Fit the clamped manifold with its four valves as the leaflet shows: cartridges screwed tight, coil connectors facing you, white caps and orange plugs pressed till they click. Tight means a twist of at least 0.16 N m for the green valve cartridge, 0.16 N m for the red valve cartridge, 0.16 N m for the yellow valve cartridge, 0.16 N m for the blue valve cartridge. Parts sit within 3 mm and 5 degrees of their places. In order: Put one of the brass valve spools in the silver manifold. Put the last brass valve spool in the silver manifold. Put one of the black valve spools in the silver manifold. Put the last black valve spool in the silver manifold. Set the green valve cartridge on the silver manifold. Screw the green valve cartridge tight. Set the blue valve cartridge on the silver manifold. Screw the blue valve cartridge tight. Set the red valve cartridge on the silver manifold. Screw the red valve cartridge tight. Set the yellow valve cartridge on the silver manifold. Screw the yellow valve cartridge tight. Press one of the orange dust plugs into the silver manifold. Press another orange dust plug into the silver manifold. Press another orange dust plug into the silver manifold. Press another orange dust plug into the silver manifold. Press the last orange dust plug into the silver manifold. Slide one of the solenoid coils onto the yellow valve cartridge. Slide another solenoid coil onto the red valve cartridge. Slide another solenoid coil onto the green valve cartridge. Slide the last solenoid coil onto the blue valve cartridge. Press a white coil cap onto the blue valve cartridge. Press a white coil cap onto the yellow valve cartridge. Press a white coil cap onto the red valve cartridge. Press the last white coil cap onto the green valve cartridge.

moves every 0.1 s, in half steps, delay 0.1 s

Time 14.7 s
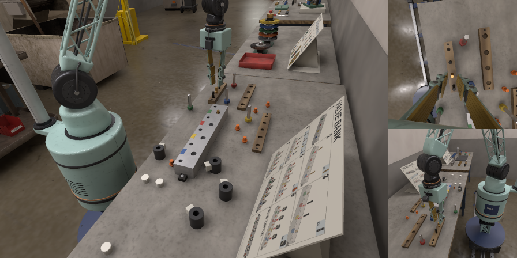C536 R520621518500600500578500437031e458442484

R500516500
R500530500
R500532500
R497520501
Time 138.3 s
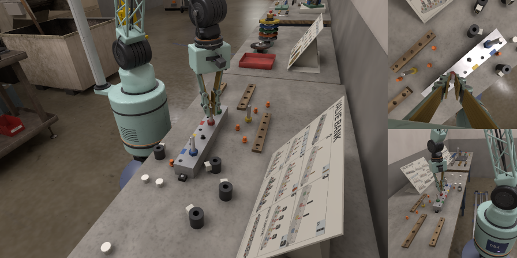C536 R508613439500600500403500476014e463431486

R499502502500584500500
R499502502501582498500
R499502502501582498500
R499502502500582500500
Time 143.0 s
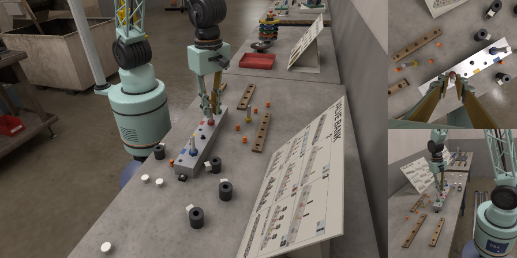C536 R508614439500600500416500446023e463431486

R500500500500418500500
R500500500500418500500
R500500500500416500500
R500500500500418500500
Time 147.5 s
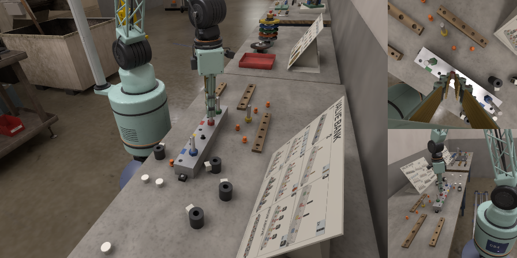C536 R508614439500600500492500400014e463431486

R500500500500584500500
R499500502500584500500
R499500502500582500500
R499500502500582500500
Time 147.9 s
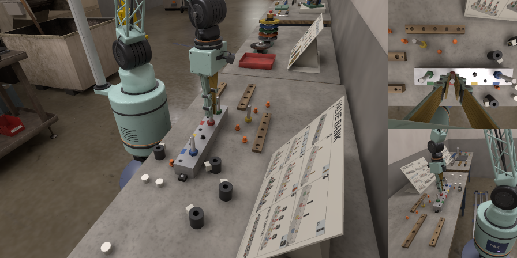C536 R508614439500600500442500418014e463431486

R500500500500582500500
R499500502500584500500
R499500502500584500500
R499500502500582500500
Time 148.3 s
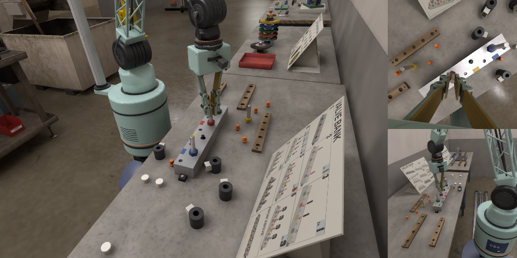C536 R508614439500600500406500466014e463431486

R500500500501582498500
R500500500501582498500
R500500500500582500500
R500500500500582500500
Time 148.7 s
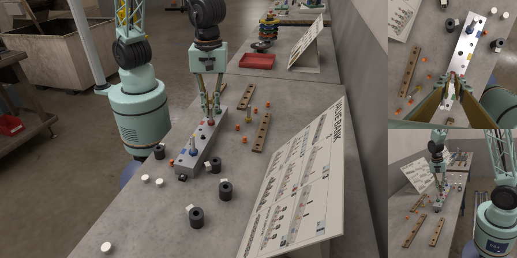C536 R508614439500600500403500526014e463431486

R500500500500584500500
R500500500501584498500
R500500500501582498500
R500500500501582498500
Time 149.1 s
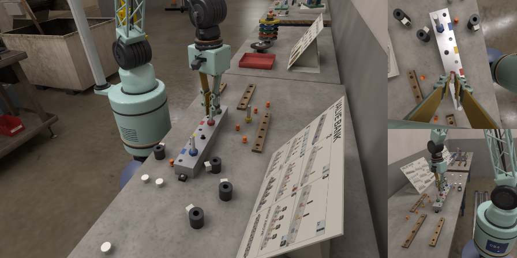C536 R508614439500600500436500577014e463431486

R500500500500582500500
R500500500500584500500
R500500500500584500500
R500500500500584500500
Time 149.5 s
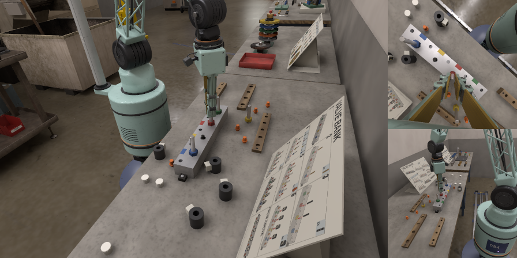C536 R508614439500600500491500600014e463431486

R500500500500582500500
R500500500500582500500
R500500500500564500500
R500500500500532500500
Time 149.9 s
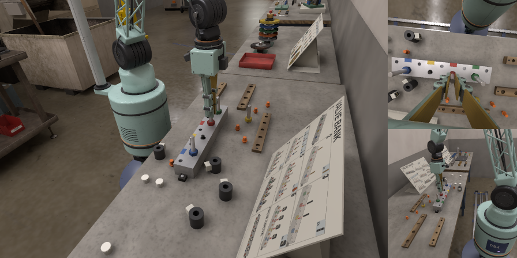C536 R508614439500600500552500585014e463431486

R500500500501508498500
hold
R500500500500500500500
hold
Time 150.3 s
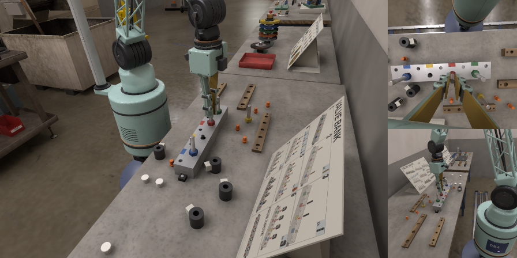C536 R508614439500600500555500583014e463431486

hold
hold
R500500500500500500510
R500500500500500500509
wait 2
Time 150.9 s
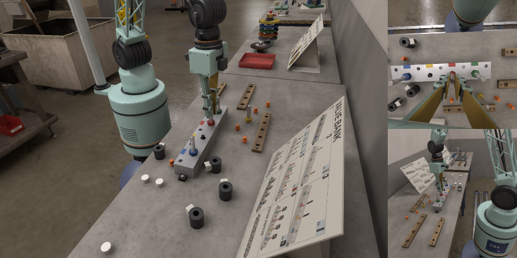C536 R508614439500600500555500583015e463431486

hold
hold
R500500500500482500500
R500500500500450500500
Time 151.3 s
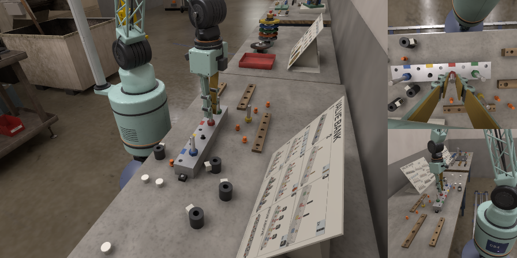C536 R508614439500600500555500584023e463431486

R500500500500426500500
R500500500500418500500
R500500500500416500500
R500500500500416500500
